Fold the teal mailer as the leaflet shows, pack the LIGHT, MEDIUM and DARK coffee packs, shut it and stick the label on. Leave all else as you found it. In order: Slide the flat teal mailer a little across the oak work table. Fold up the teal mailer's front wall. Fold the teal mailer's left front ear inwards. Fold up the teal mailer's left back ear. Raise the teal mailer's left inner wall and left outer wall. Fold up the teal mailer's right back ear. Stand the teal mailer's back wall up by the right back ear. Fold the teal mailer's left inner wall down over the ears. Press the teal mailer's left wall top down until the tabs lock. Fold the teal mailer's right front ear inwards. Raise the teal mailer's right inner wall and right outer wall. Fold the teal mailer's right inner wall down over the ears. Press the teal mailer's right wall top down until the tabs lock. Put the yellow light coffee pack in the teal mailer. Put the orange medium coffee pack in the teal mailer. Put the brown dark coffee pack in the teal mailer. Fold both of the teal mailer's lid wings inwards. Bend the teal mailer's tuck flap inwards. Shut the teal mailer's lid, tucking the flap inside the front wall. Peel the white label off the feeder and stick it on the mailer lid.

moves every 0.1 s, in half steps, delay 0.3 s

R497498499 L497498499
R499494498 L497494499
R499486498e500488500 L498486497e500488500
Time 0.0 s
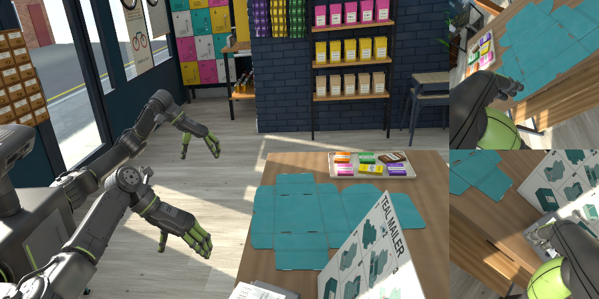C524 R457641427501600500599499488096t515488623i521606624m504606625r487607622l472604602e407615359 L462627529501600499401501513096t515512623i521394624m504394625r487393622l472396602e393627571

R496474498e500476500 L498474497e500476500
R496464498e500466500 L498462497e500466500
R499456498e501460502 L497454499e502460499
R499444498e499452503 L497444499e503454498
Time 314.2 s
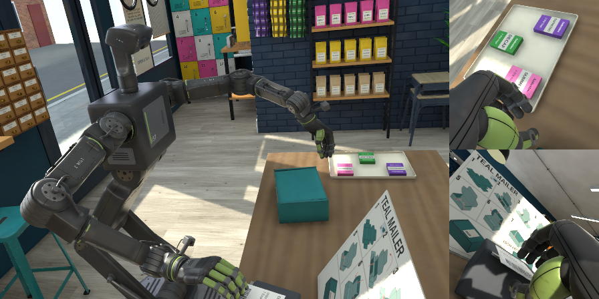C524 R488658404571558460550418472030t515526624i521570625m504571625r487571622l472573610e385600426 L574649549499592462422475442021t515472625i521435625m504435625r487434622l472432610e505588613

Rt500502500i500498500m500497500
Rt501508498i500496499m500498499
Rt500501500i500497500m500496500r500497500l500496500
Rt500506499m500499500
Rt499498501i500499501m500498501
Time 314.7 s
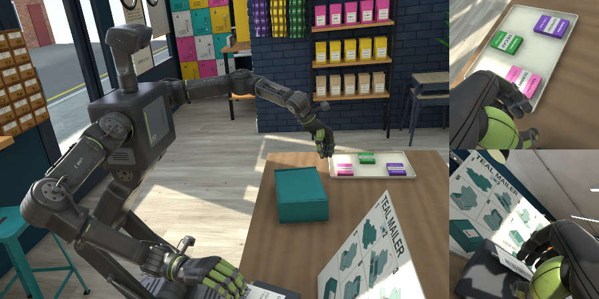C524 R488658404571558460550418472024t515529624i521567625m504567625r487568622l473570610e385600426 L574649549499592462422475442021t515472625i521435625m504435625r487434622l472432610e505588613

Rt500506499i500497500m500499500
R498496501t500497501i500501500m499500500
Ri500501500m500499500
Rt500497501i500500501r500497500l500497500
R499496503t500505499i500496500m500498500
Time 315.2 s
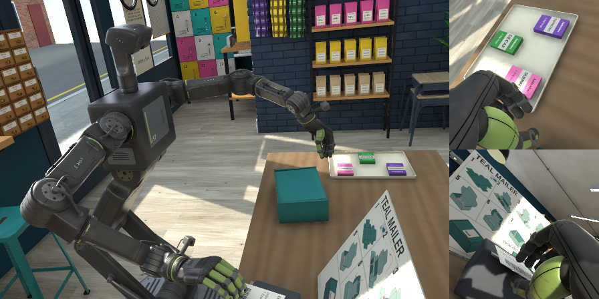C524 R488658404571558460550418472016t515533623i521563625m504565625r487565622l473567610e385600426 L574649549499592462422475442021t515472625i521435625m504435625r487434622l472432610e505588613

Rt500502500i500496500m500497500
Rt500508498i500496498m500497499
Rt500501501i500497500m500496500r500497500l500497500
Rt500504499i500497499m500499499
R498494504t501512496i499492498m500497499
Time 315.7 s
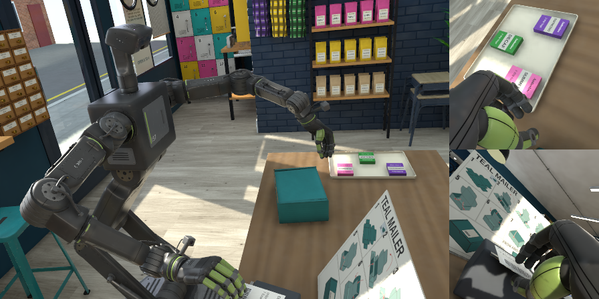C524 R488657404571558460550418472014t515533624i521562625m504563625r487562622l473564610e385600426 L574649549499592462422475442021t515472625i521435625m504435625r487434622l472432610e505588613

Rt500503499i500499500m500499500
R498496501t501509497i500496499m500497500
Rt501511496i500493498m500496499r500496500l500496500
Rt502515494i499491496m500496498
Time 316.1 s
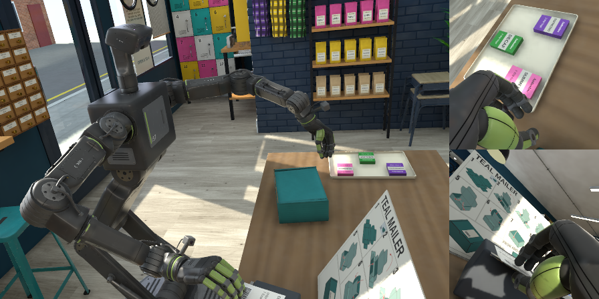C524 R488657404571558460550418472005t515538623i521557624m504560624r487560622l473561610e384600426 L574649549499592462422475442021t515472625i521435625m504435625r487434622l472432610e505588613

R499496503t502515494i499490496m500496498
Rt502517492i499487495m500495498
R499496503t503519490i500486494m501494498r501495498
R499494503t503521489i500483493m501492497l500498500
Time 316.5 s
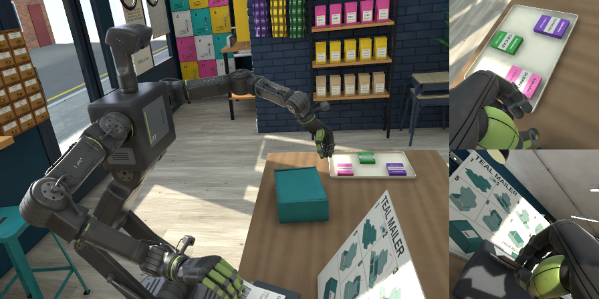C524 R488657404571557460550418472000t516544621i521556624m504557624r487557622l473558610e384599426 L574649549499592462422475442021t515472625i521435625m504435625r487434622l472432610e505588613

Ri499483493
R498498504
Rt502522489i497483493m500492497l500498500
Ri499483492
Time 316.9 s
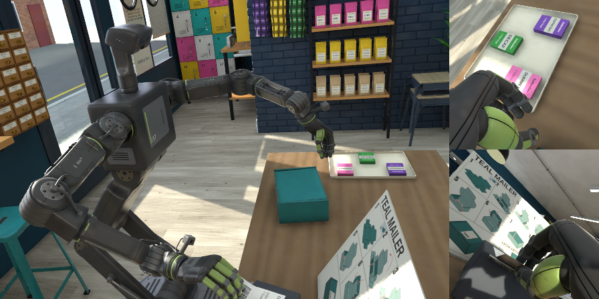C524 R488656404571557460550418472000t516545621i522556624m504557624r488556622l473557610e384599426 L574649549499592462422475442021t515472625i521435625m504435625r487434622l472432610e505588613

R498496504
R496486505
R495474503
R493462504
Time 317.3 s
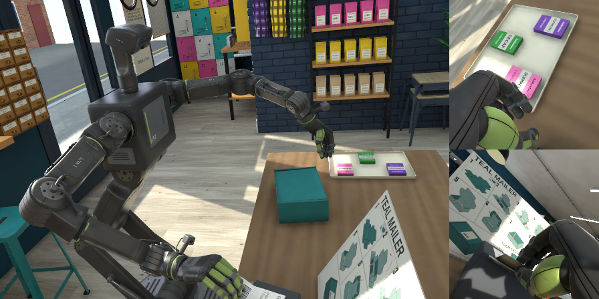C524 R488656404572557460550418472000t516545621i520555625m504556625r488556622l473554610e384599426 L574649549499592462422475442021t515472625i521435625m504435625r487434622l472432610e505588613

R493456504t504522489i503482492
R496444505
R498430504
R495424503
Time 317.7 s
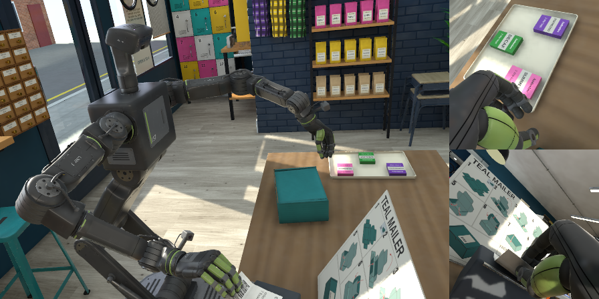C524 R487652404571557460550418472000t515546621i516555624m504555624r488552620l473554610e382596426 L574649549499592462422475442021t515472625i521435625m504435625r487434622l472432610e505588613

R493424504
R494424506
R496430505
R498454504t502520489i500481491
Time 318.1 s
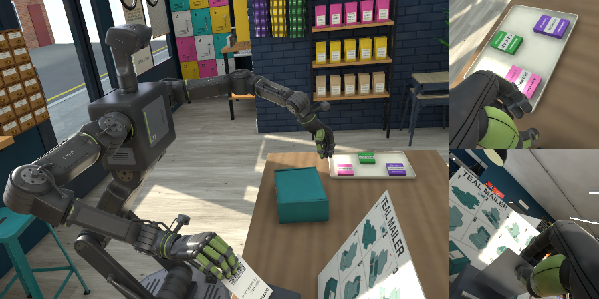C524 R486639405571558460550418472000t516547621i519556625m504555624r488552620l473554610e376590427 L574649549499592462422475442021t515472625i521435625m504435625r487434622l472432610e505588613

hold
hold
Rt501521489i492486494m500490495
hold
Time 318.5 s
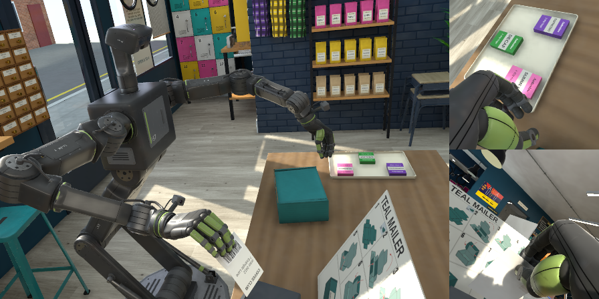C524 R485626405571558460550418472000t517546621i522556625m504555625r488552620l473554610e371584429 L574649549499592462422475442021t515472625i521435625m504435625r487434622l472432610e505588613

Rt508513495i493494497
Rt511509497
R497498502t513510496
Rt514510496
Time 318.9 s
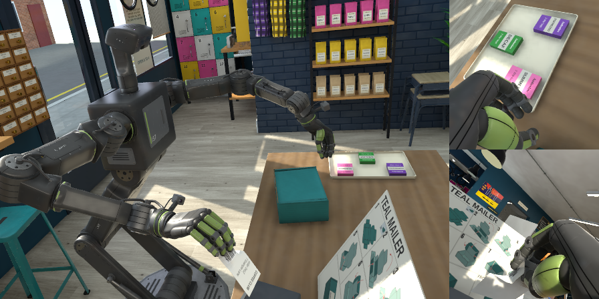C524 R486626405571558460550418472000t509549620i524550623m503558626r488552620l473554610e371584429 L574649549499592462422475442021t515472625i521435625m504435625r487434622l472432610e505589612

R497496502
R498496504t515511495m502489494r500501500
hold
R510498524500498500500t516512495 L483490492500496504500t500497499r500504500l500503500
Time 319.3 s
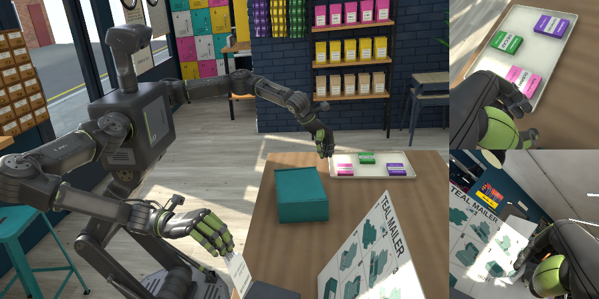C524 R485626405571558460550418472000t508548620i521551623m503558626r488552620l473554610e371584429 L574649549499592462422475442021t515472625i521435625m504435625r487434622l472432610e505588613

R532500558500494500500 L452478473503492512500t501489497i500504499m500502499
R548502583500490500500 L430470456503488517500t500496499i500501500m500501500r500503500
R551502593500488500500 L423468452504488518500t501490497i500505499m500503499
R551502593500490500500 L422468455504488521500t501485495i500508498m500505499
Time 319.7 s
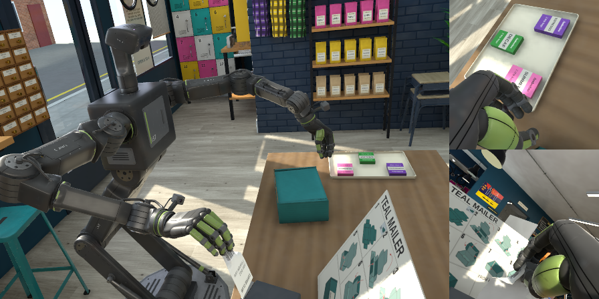C524 R486626407572558460550418472000t510547620i521550623m504558626r488552620l473554610e371584429 L573649549498592462423474441021t515471624i521435625m504435625r487435622l472433610e505588612

R551500593499490498500 L422468455504486521500t502482494i499510497m500505498e494476457
R551500593499488498500t515512495m500488494r499502501 L440476464503490517500t499506503i500498501m500499501
R551502593500488500500 L470486486t499514505m500498502
R551502593500488500500 L493496500
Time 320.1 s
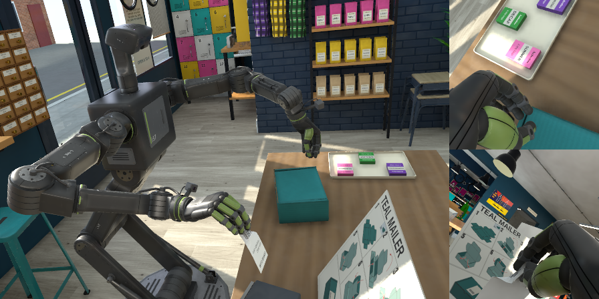C524 R497627425574558466552418476000t511547621i521551623m504558626r488552620l473554610e380592426 L557642539489593464433466434005t516460621i521440624m504438624r487438622l472435610e505584606

R551502593500488500500t514513494i499491496l500499500e575544503
R551502593500490500500 L499498503
R551500593499490498500
R550502591500490500500
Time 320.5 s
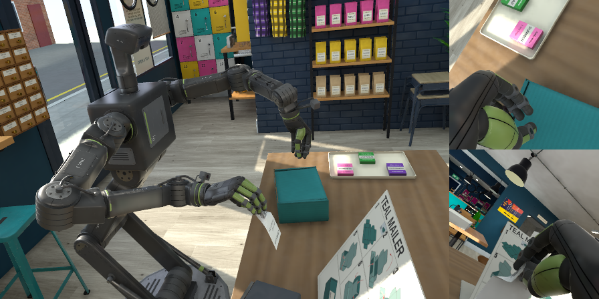C524 R508628445577557472554418481000t512547621i521551623m503558626r488551619l473554610e393603425 L549639534484592465439463430012t515465624i521439625m504438626r487438622l472435610e505581601

R550502591500488500500m502487493r500503502
R550502591500488500500e583534531
R550502591500490500500e583528535
R551500593500490500500e583528542
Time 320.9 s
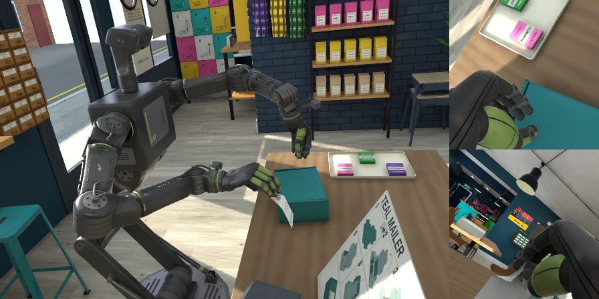C524 R519629465579557478555418485000t512547621i521551623m502558626r488551619l473553610e411613428 L549639534484592465439463431014t515467624i521439625m504438626r487438622l472435610e505582601

R551500593500488500500e576528547
R550502591499488498500e573524549
R548502592499488498500e571520552
R548502592500490500500e569516558
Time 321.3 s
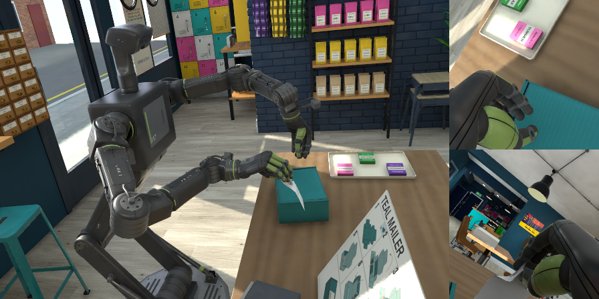C524 R531629485580558484557418489000t512547621i521551624m503558626r488551620l473553610e428620436 L549639534484592465438463431014t515468624i521439625m504438626r487438622l472435610e505581601

R550502591500490500500e566512560
R537502571500492500500t515514493i499490496m502486492r499502501e549508547
R517498534t516517491i499488495m502485491
R501496506502498499500t515516492i499489495m502485492
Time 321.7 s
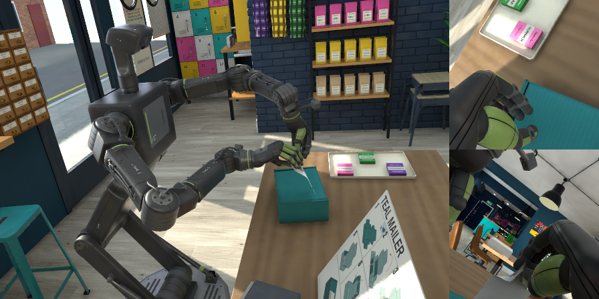C524 R542630505581558491557418494000t512547621i521551624m503558626r488551620l473553610e444625448 L549639534484592465438463431014t515468624i521439625m504438626r487438622l472435610e505581601

Rt514513494i499490496m501486492
Rr500504502
R492506503499500503500
R485522507499500506500
